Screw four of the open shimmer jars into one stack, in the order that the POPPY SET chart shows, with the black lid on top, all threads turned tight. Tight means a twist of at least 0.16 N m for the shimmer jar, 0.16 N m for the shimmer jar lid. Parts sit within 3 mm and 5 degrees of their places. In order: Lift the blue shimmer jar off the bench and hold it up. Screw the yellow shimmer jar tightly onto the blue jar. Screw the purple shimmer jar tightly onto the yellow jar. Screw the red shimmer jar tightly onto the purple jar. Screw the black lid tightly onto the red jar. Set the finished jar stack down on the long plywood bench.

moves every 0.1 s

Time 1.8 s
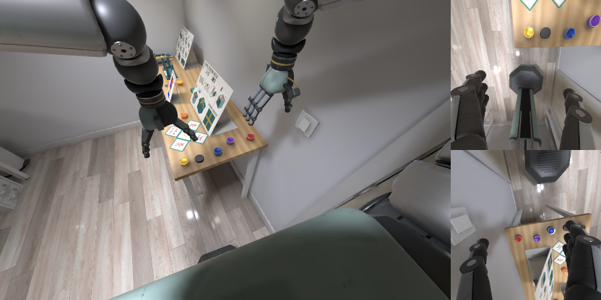C551 R535579354500600499405500469126t500425645i523574647m500574647r477574647e585485298 L456590330500600500595500530126t500576645i523426647m500426647r477426647e406497276

R499499498 L499499498
B502503497
B506509491
R499499499 L499500499 B511519481
B517528472
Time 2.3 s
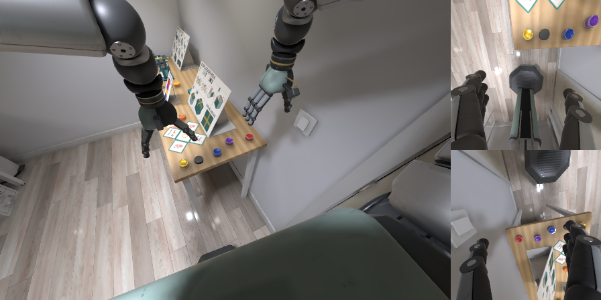C551 R534580354500600499405499469126t500425645i523574647m500574647r477574647e584485299 L455590330499600500595501530126t500576645i523426647m500426647r477426647e405498275

B523537463
B527543457
B531548451
B534553446
B536554444
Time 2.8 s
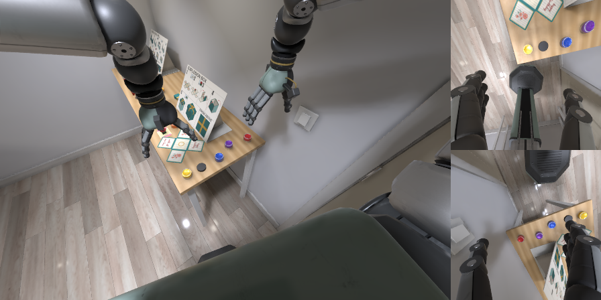C551 R535579354500600499405500469126t500425645i523574647m500574647r477574647e586485300 L456590331500600500595500530126t500576645i523426647m500426647r477426647e408498273

B537555443
B537556442
B534553446
B532550449
B529545454
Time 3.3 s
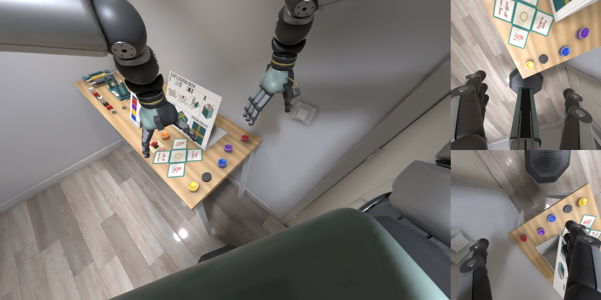C551 R535579354500600499405500469126t500425645i523574647m500574647r477574647e587485299 L456590330500600500595500530126t500576645i523426647m500426647r477426647e409497274

B524538461
B519531468
B514522477
B508513486
hold
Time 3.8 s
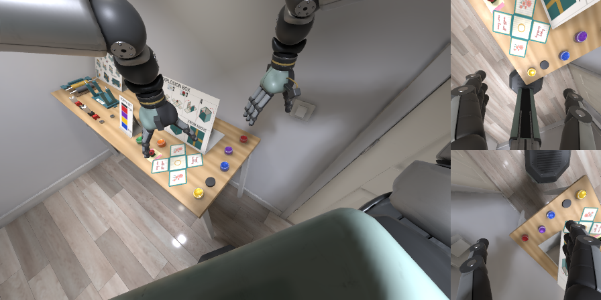C551 R536579353501600499405500469126t500425645i523574647m500574647r477574647e587485297 L456590330500600499595500530126t500576645i523426647m500426647r477426647e407497275

hold
hold
hold
hold
hold
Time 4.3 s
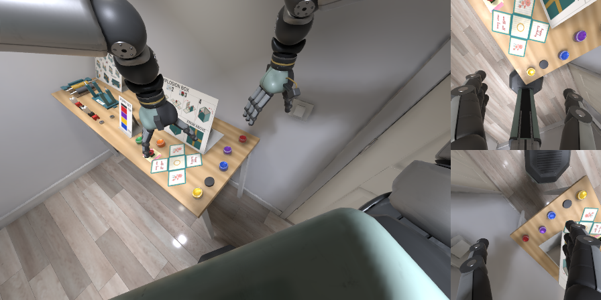C551 R535580354500600499405500469126t500425645i523574647m500574647r477574647e585485298 L456590330500600500595500530126t500576645i523426647m500426647r477426647e406497276

hold
hold
hold
hold
Li500499500r500499500
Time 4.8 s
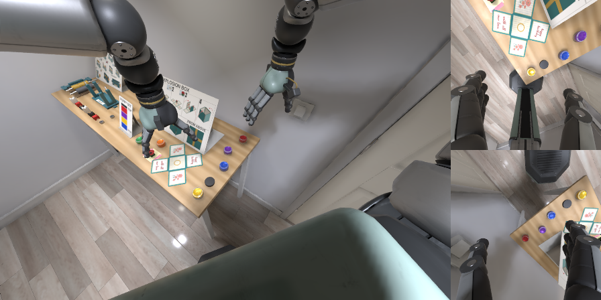C551 R535579354500600499405500469126t500425645i523574647m500574647r477574647e585485298 L456590330500600500595500530126t500576645i523426647m500426647r477426647e406497276

Li500494497r500494497
Li500484492r500484492
Li500480488r500480488
Li500482489r500482489
Li500487491r500487491
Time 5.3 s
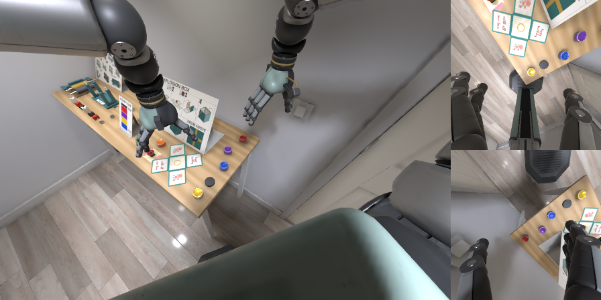C551 R535579354500600499405500469126t500425645i523574647m500574647r477574647e585485298 L456590330500600500595500530126t500576645i523405635m500426647r477405635e406497276

Li500492494r500492494
Li500494495r500494495
hold
R501499497500498503500t500502500i500498500m500498500r500498500 L499500499499499498500t500497500m500503500
R505498493501494511500t500506500i500494500m500494500r500494500e537520498 L496503502496495493500t500494500m500506500
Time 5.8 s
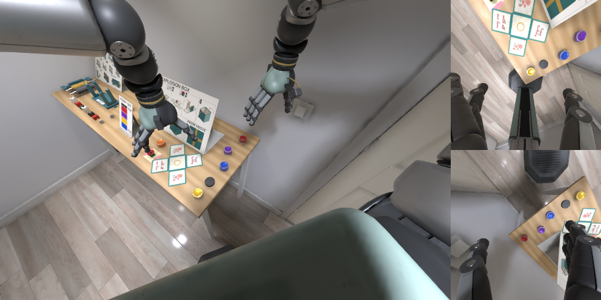C551 R536579353497600499406497467126t500426645i523572647m500572647r477572647e587486298 L456590330502600498595499532126t500574645i523398629m500428647r477398629e406498276

R511498487503488518500t500509500i500491500m500491500r500491500e563535489 L493509505492491488500t500491500m500509500
R518502477505482521500t500510500i500490500m500490500r500490500 L489516510487486481500t500490500m500510500
R517509471507478521500t500510499i500490499m500490499r500490499 L486522514483482476500t500490500m500510500
R502521476509477521500t500508500i500490500m500490500r500490500 L483524515483481474500t500492500m500510500
R488531484511476521500t500506500i500489500m500489500r500489500 L480526515483481473500t500493500m500511500
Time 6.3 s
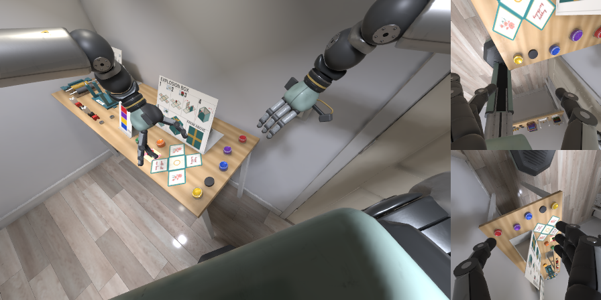C551 R539585343457590503432470433100t500439645i523557647m500557647r477557647e621513287 L449600337544587478576477561100t500561646i523397629m500443647r477397629e391516281

R480533493513478520500t500506500i500495500m500495500r500495500 L481525515483481474500t500494500m500504500
R478532498515480519500t500506500i500496500m500496500r500496500 L483526515483481474500t500494499m500504500
R478530501516481518500t500508500i500496500m500496500r500496500 L485525513483481475500t500494500m500501500
R479528502516483515500t500503500i500496500m500496500r500496500e502579505 L486522511484483476500t500494501i500503502m500519500r500502502
R482524501513486508500t500498499i500499500m500499500r500499500e496548508 L488519508487486480500t500502500i500499500m500502500r500499500
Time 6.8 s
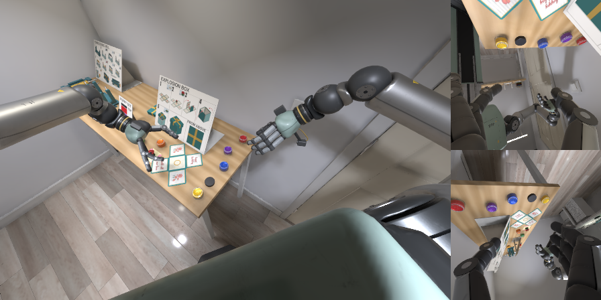C551 R526602343429571504470476407086t500446646i523549647m500549647r477549647e632557288 L442613345584549478538476589080t500553646i523399630m500455647r477398630e383545283

R486518500510490502500t500500499i500499500m500499500r500499500e493523511 L491514506491489485500t500500499
R488514500510491500500t500503500e491522512 L491513505492490487500t500498499i500499499m500500499
R487516500510491498500t500514500i500493500m500493500r500493500 L492512505491489486500t500497499i500499500m500497499
R483522503512487493500t500503500i500499500m500499500r500499500 L493516506487486481500
R477526505514484489500t500506500i500498500m500498500r500498500 L491518507486484478500m500496500
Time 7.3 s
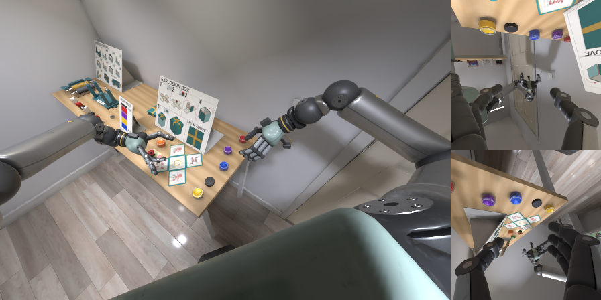C551 R518613345433574504491497400077t500452645i523546647m500546647r477546647e625573296 L438621350598518492510489599082t500552645i523397629m500452646r477398630e382565282

R476525505512484485500t500497500i500503500m500503500r500503500 L492514505489487482500
R480521503510486483500e458516543 L495507502492491488500
R483518502509486483500e464494541 L498503500495493492500
R484519503508486483500e467478540 L500501498497496495500
R485519504506486483500e466470538
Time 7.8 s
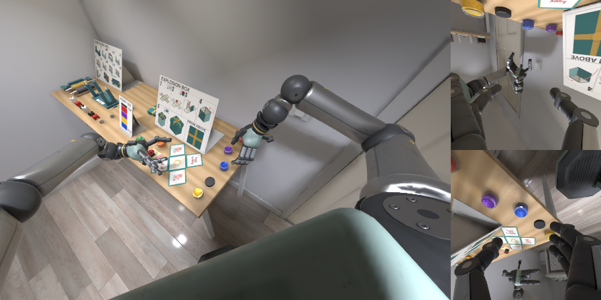C551 R509625348457590502521512403081t500450645i523549647m500549647r477549647e607576317 L437623352600500504496500600083t500551645i523397629m500450647r477398630e383580277

R485520504505485482500e460469537
R483524505505482481500e451467537
R481527506504480479500e440467536
R483527507503482479500e436470530 L500499498
R485526506502485481500e437478522
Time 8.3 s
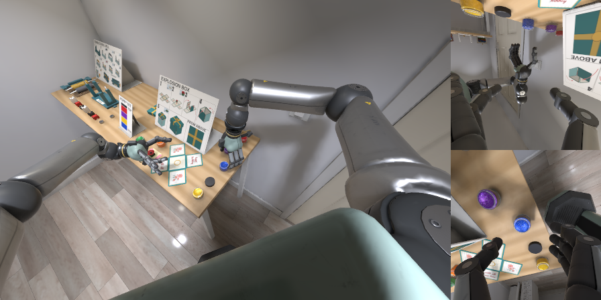C551 R501639352492600500555505416081t500450645i523549647m500549647r477549647e580559335 L437624351600500504496500600083t500551645i523397629m500450647r477398630e384579277

R491520504501491487500e454488512
R496512502e475493506
R499505500e490495503
R501503499e496495502
hold
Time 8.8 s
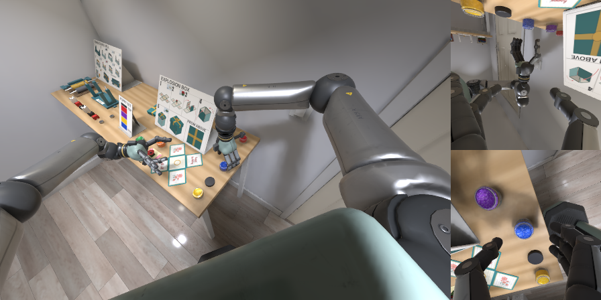C551 R499644353500600500559500420081t500450645i523549647m500549647r477549647e567554339 L437623351600500504496500600083t500551645i523397629m500450647r477398630e383579277

hold
R500499499
hold
hold
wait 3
R501499498 L502498497
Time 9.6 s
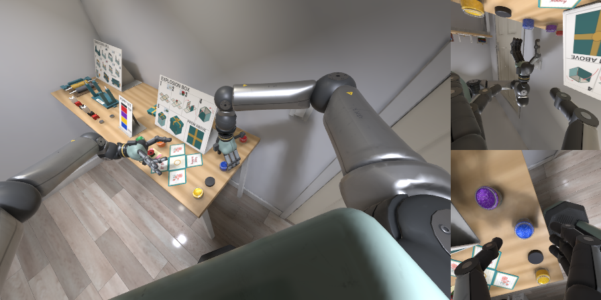C551 R499644353500600500559500419081t500450645i523549647m500549647r477549647e568554339 L437623351600500504496500600083t500551645i523397629m500450647r477398630e383579277

hold
hold
hold
R499504499t500503500i500498500m500498500r500498500
R498510499t500507500i500495500m500495500r500495500e492500502
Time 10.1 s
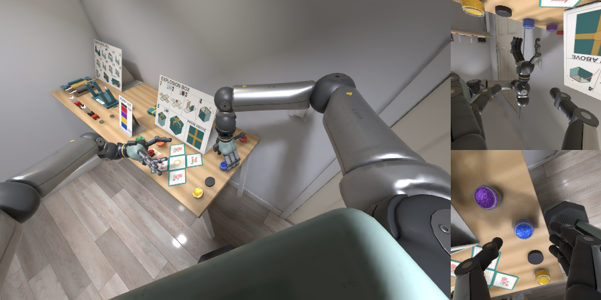C551 R498645353500600500559500419080t500451645i523548647m500548647r477548647e568554339 L437623351600500504496500600083t500551645i523397629m500450647r477398630e383580277

R497517499t500510500i500491500m500491500r500491500e489498503
R497521500t500510500i500489500m500489500r500489500e488499503
R499523499t500508500i500489500m500489500r500489500e490502502
R500521500500500500500t500506500i500488500m500488500r500488500e491504501
R501516499t500508500i500488500m500488500r500488500e493507501
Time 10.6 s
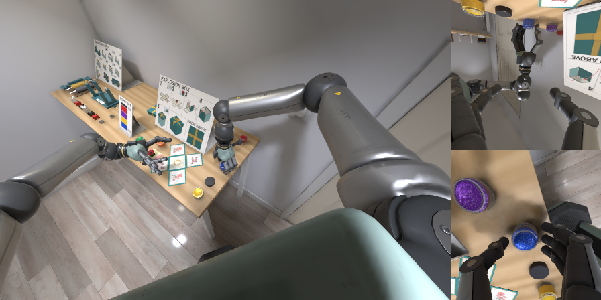C551 R497657353500600500559499420053t500462645i523533647m500533647r477533647e563554340 L437623351600500504496500600083t500551645i523397629m500450647r477398630e383580277

R501509499t500510500i500488500m500488500r500488500e497507500
R501504499t500512500i500495500m500495500r500495500
Rt500501500i500499500m500499500r500499500
Rt500505498i500499499m500495498r500499499
Rt500510496i500496498m500491497r500496498
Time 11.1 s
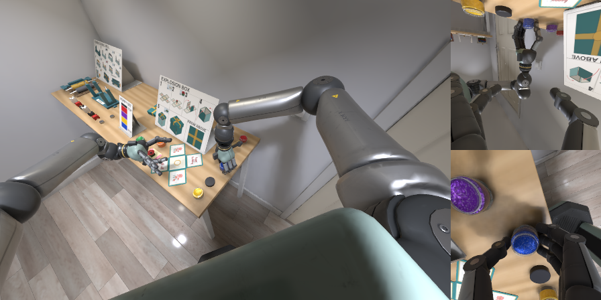C551 R497659353500600500559500419044t500467645i523525646m500529647r477525646e563556340 L437624351600500504496500600083t500551645i523397629m500450647r477398630e383580277

Rt500515495i500493498m500489497r500493498
hold
Rt500514497i500495499m500487497r500495499
Rm500485497
R501498499
R500491499
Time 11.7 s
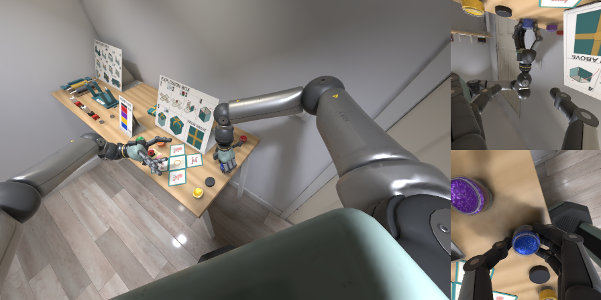C551 R498658353500600500559499419042t500470644i523520645m500530647r477521645e563556340 L437624351600500504496500600083t500551645i523397629m500450647r477398630e383580277

R496481499501499500500
R480469498501494500500e480477501
R463462497500489500500e463466501
R452459498500482500500e453461498
R450462498500477500500e451466494
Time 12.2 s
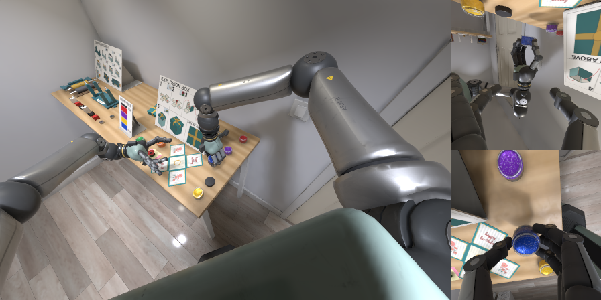C551 R481641353500600500575500434042t500470644i523520645m500530647r477520645e551542340 L437624351600500504496500600083t500551645i523397629m500450647r477398630e383580277

R451463498500474500500e452473491
R452463497500474500500e452479488
R452463497500474500500e452479484
R452464497500474501500
R450464497501474501500
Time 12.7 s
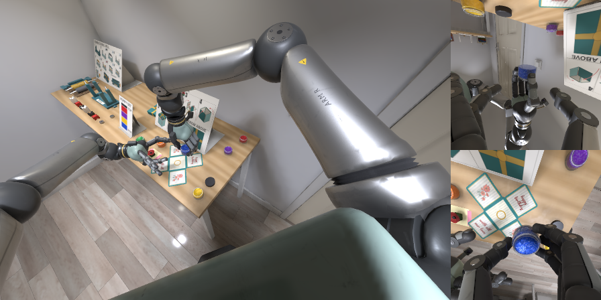C551 R454622352500600500597500477042t500470644i523520645m500530647r477520645e525529332 L437624351600500504496500600083t500551645i523397629m500450647r477398630e384580277

R453468497501476500500
R463485498500480500500
R475503499500485501500
R489512500501492501500
R499512500
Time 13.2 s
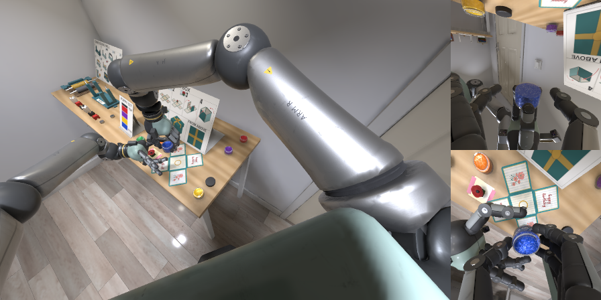C551 R439619352500600501600500505042t500470644i523520645m500530647r477520645e507527323 L438624351600500504496500600083t500551645i523397629m500450647r477398630e384580277

R502508499
R502504498
hold
hold
hold
hold
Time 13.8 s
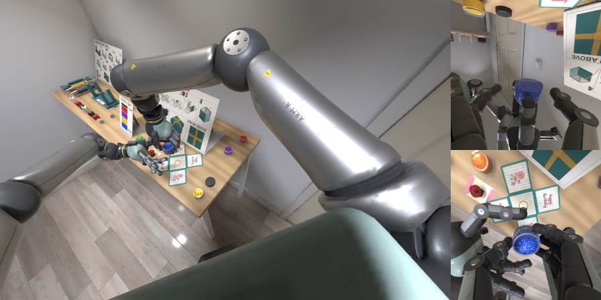C551 R439621351500600501600500505042t500470644i523520645m500530647r477520645e507529323 L437624351600500504496500600083t500551645i523397629m500450647r477398630e384580277

hold
hold
hold
R503498499
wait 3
L503499499t500496500m500504500
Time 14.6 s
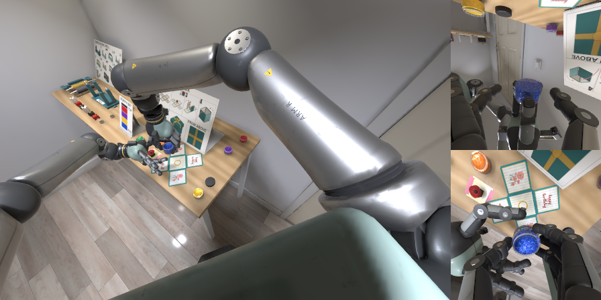C551 R439621351500600501600500504042t500470644i523520645m500530647r477520645e507528324 L437624351600500504496500600083t500551645i523397629m500450647r477398630e384580277

L504499500t500492500m500507500
L505498501t500489500m500510500
L504498501t500490500m500511500
Lm500512500
Lt500495500m500512500
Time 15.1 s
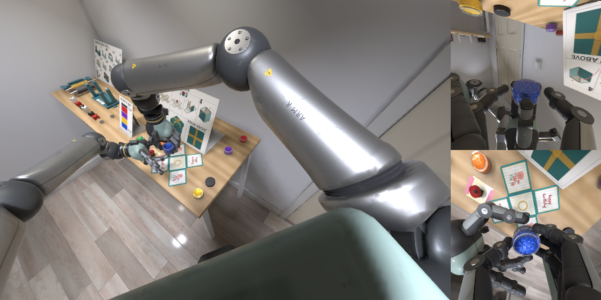C551 R439621351500600501600500504042t500470644i523520645m500530647r477520645e507528323 L438624352600500504496500600058t500540645i523397629m500465647r477398630e384580278

Lt500493500m500512500
Lt500491500m500511500
Lt500489500m500505500
Lt500495500m500502499
Lt500493498i500502502m500516495r500501500
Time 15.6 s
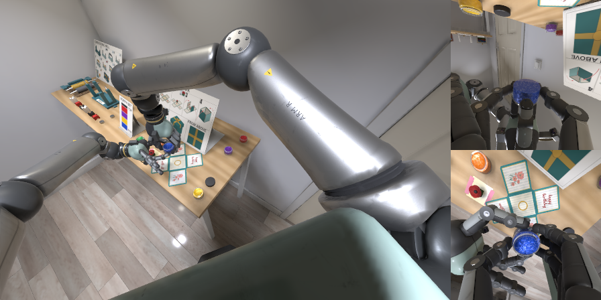C551 R439621351500600501600500505042t500470644i523520645m500530647r477520645e507528324 L438624352600500504496500600044t500532645i523397629m500471647r477398630e384580277

Lt500480494i500505505m500536485r500503503
Lt500469487i500506505m500550472r500506505
Lt500468487i500507505r500506505
Rt500506499i500499500m500492499r500498500 L502499499t500466486i500506505m500550471r500507505
R502499499t500501500i500501500m500500501r500501500 Li500507505r500506504
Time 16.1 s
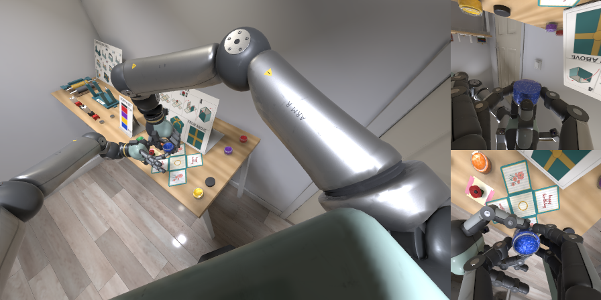C551 R439621352500600501600500504043t500470645i523520645m500530647r477520645e507528323 L438624352600500504496500600040t500531644i523405636m500473646r477407637e385580278

R502498499t500499500m500501500 Li500507504r500505503
Ri500501500r500501500 Li500506504r500506504
R502493499499500500500t500499500i500501500m500501500r500501500 Li500507504r500507504
R502484499i500502500m500501500r500502500 Li500507504
R508475492499503500500t500495500i500506500m500505500r500505500
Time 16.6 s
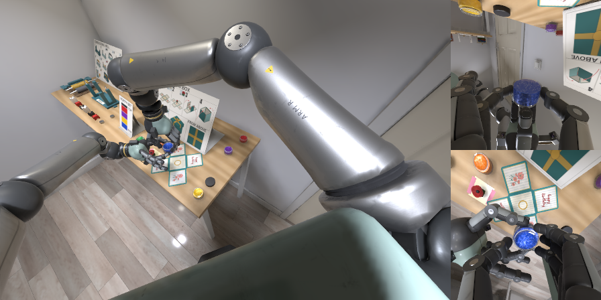C551 R440617351500600500600500504047t500468645i523522645m500532647r477523645e507527323 L438624352600500504496500600040t500531644i523416643m500473646r477416643e385580277

R519469479500507500500t500491500i500513501m500507500r500513501e522472502 Li500505502r500504502
R532477466500512500500t500489500i500517501m500510499r500516501e536472508
R541496456499518500500t500488500i500517501m500511499r500517501e542482512 Li500504502r500503501
R544517453499521500500t500487500i500515500m500512499r500515500e539498516
R541530458499522500500i500511500m500509500r500512500e532513518 Lr500502501
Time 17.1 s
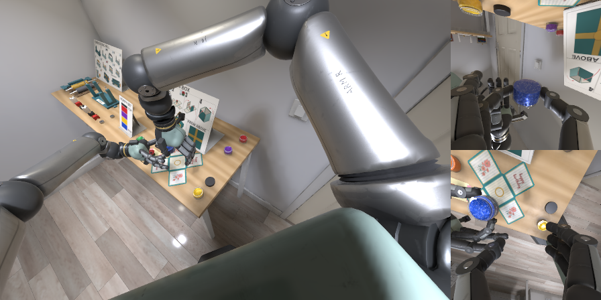C551 R457614332500600500597500475076t500453645i523544647m500546647r477543647e526516328 L438623352600500504496500600040t500531644i523422645m500473646r477420644e384580278

R537543464499523500500t500494500i500507500m500505500
R530553473499522499500t500498500
R523555480499519499500
R515552483499515500500
R508540487500510500500
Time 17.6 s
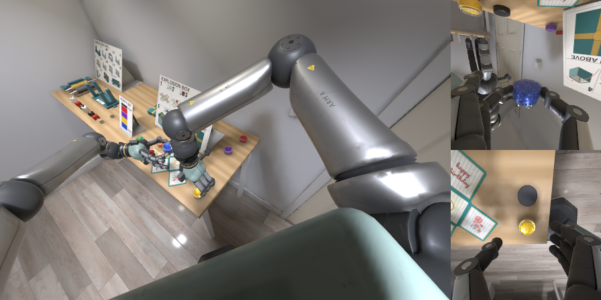C551 R470642319500600499583499443082t500450645i523548647m500549647r477549647e534534336 L438624352600500504496500600040t500531644i523422645m500473646r477421645e384580278

R503525492
R500513495
R499505497
R500501499
hold
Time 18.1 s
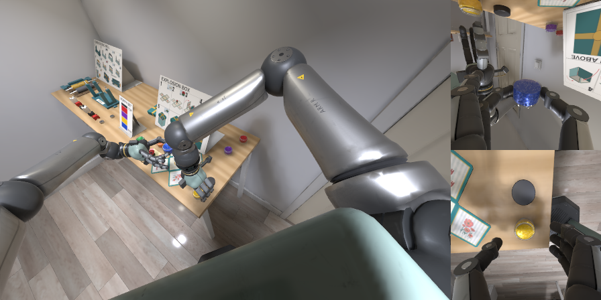C551 R470647318500600499581499442082t500450645i523548647m500549647r477549647e531539337 L438624352600500504496500600040t500531644i523422645m500473646r477421645e384580278

hold
hold
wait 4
R500504499t500505500i500496500m500497500r500497500
R500509499t500508500i500493500m500493500r500493500
R500514499t500511500i500490500m500490500r500490500e495509500
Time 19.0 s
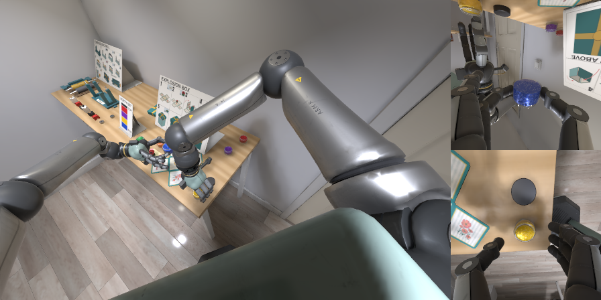C551 R469650318500600499581499442074t500454645i523544647m500545647r477545647e531541337 L438624352600500504496500600040t500531644i523422645m500473646r477421645e384580278

R500518500t500510500i500489500m500489500r500488500e495509500
R500519500i500488500m500488500r500488500
R501518499t500507500i500488500m500488500r500488500
R501513500501500501500t500509500i500488500m500488500r500488500
R501508499t500511500i500495500m500490500r500495500
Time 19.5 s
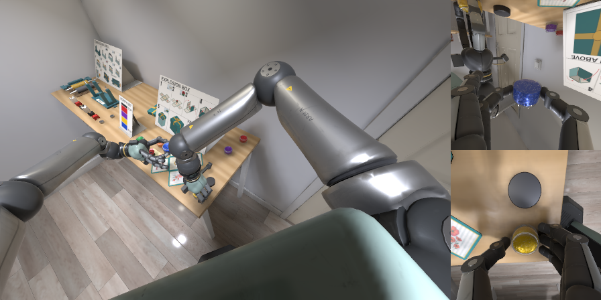C551 R469659318500600500582500442046t500466645i523527647m500529647r477528647e528546337 L438624352600500504496500600040t500531644i523422645m500473646r477421645e384580278

R502503499t500511500i500495500m500500499r500495500
R502501499t500502499i500499499m500498499r500499499
Rt500507498i500496499m500493498r500496499
Rt500511496i500494498m500488498r500494498
Rt500513497r500494499
Rt500513497i500494499m500487498r500494499
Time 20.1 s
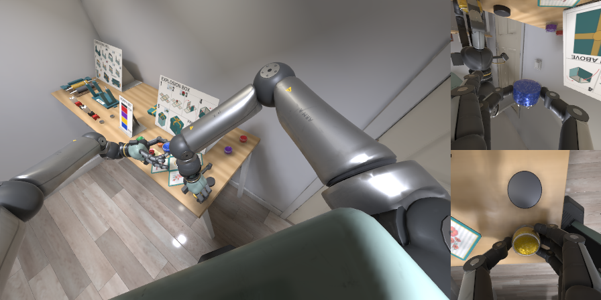C551 R469659318499600500581500442043t500470644i523522645m500530646r477521645e528547337 L438624352600500504496500600040t500531644i523422645m500473646r477421645e384580278

Rt500513497m500486498
Rt500514496m500485497
R502499499
R501492500
R500481500500499500500
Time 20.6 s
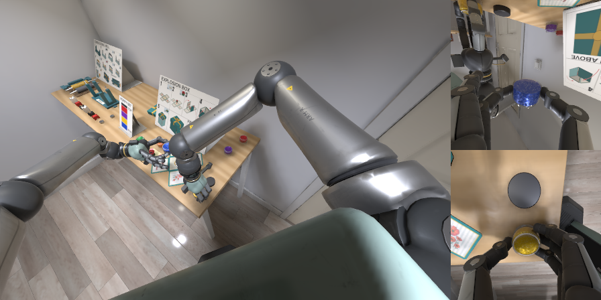C551 R469657318500600500582500442043t500470644i523521646m500530647r477520645e529546337 L438624352600500504496500600040t500531644i523422645m500473646r477421645e384580278

R498463502500490500500
R496449504500478500500 L502498498500500499500
R493443507500465500500 L502498498499500499500
R490443511501455500500 L502499498
R486445517501450500500e496455484 L501499499500500499500
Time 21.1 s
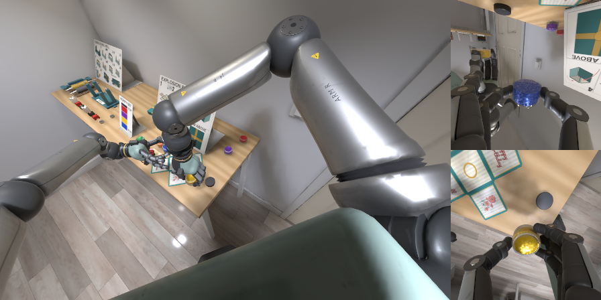C551 R465630323500600501600500497043t500470644i523521646m500530647r477520645e531527334 L438623352600499504496501600040t500531644i523422645m500473646r477421645e385580278

R483450522500449499500e491459481 L501499499500500499500
R478455528500449499500e486467480
R473461533500449500500e479474479
R471469537500449500500 L502499498500500499500
R469476539501451500500 L502499498
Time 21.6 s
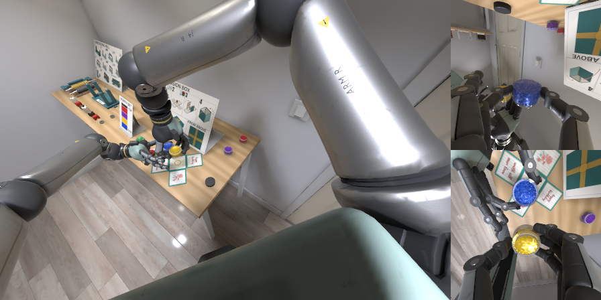C551 R451609340501600499561500579043t500470644i523521646m500530647r477520645e522509322 L438624352600497504496502600040t500531644i523422645m500473646r477421645e385581278

R470486537501459501500
R474495531501470501500
R486504518501484501500
R497508505
R502507500500499500500
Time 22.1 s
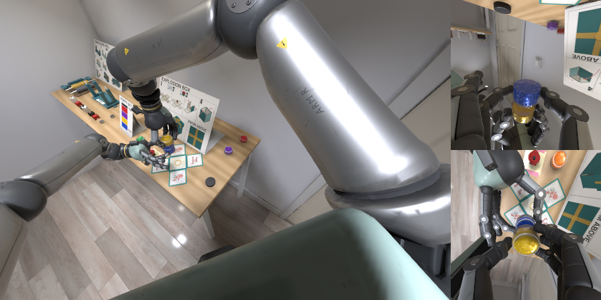C551 R442610351500600500529500596043t500470644i523521646m500530647r477520645e509512316 L439624352600497504496501600040t500531644i523422645m500473646r477421645e386581278

R502504499
R501501499
hold
hold
hold
hold
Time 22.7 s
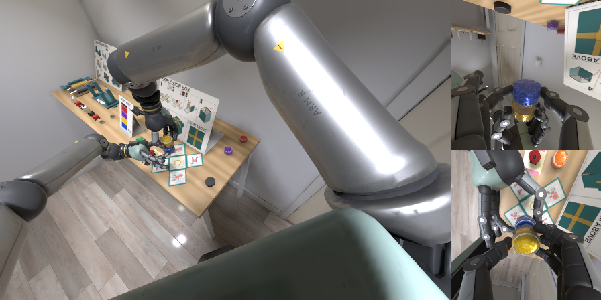C551 R441610351500600500529500596043t500470644i523521646m500530647r477520645e508513316 L438624352600497504496501600040t500531644i523422645m500473646r477421645e385581278

hold
hold
L502498499
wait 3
Rt500513497i500495498r500497499
hold
hold
R499501500
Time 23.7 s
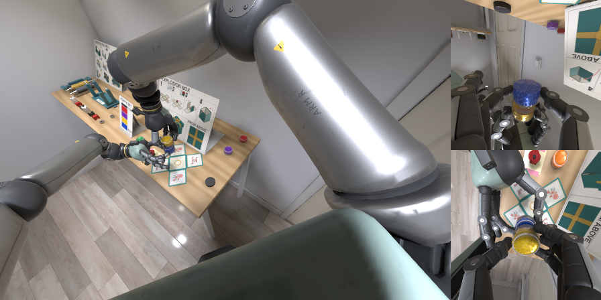C551 R441610351500600500529500596043t500470644i523521645m500530647r477520645e508513316 L439624352600497504496501600040t500531644i523422645m500473646r477421645e386581278

R497502500
R497503500
R499503500
R501504499
R502504499
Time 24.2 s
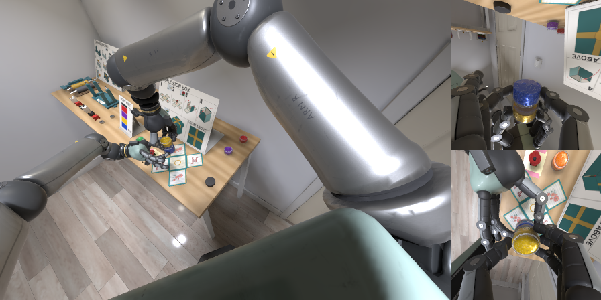C551 R440612352500600500529500596043t500470644i523521645m500530647r477520645e506515316 L439624352600497504496501600040t500531644i523422645m500473646r477421645e386581278

R502503499
R502502499
hold
hold
hold
R502498499
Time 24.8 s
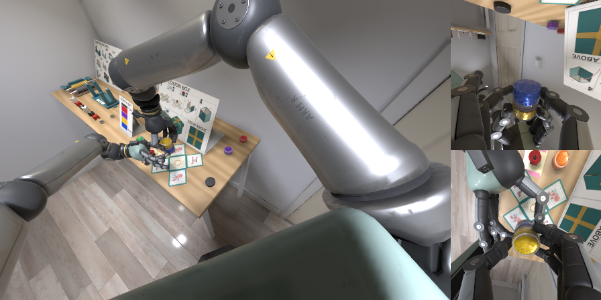C551 R440614352500600500529500596043t500470644i523521645m500530647r477520645e506515317 L439624352600497504496502600040t500531644i523422645m500473646r477421645e386581278

R502496499
R501495499
R501496498
R501498498 L502500498499500500500
R502499499 Lm500550472r500501500
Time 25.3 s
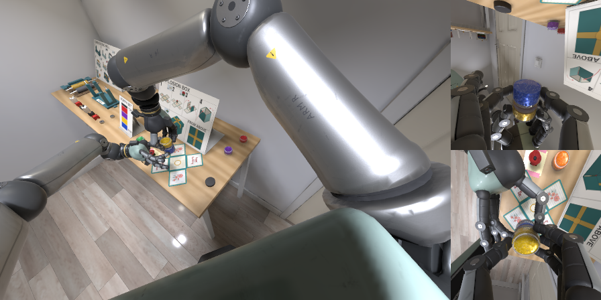C551 R440613351500600500529500596043t500470644i523521645m500530647r477520645e506515316 L439624352600497504496502600040t500531644i523422645m500473646r477421645e386581278

R502502499
R502504499
hold
L502498499
hold
hold
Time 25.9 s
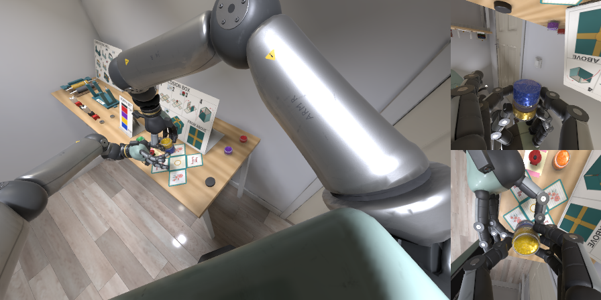C551 R440614351500600500529500596043t500470644i523521645m500530647r477519645e506515317 L439624352600497504496502600040t500531644i523422645m500473646r477422645e386581278

R502500499500524501500
R502501499500549501500
R502501499500558500500
R502501499500558500500
R501501498500559500500
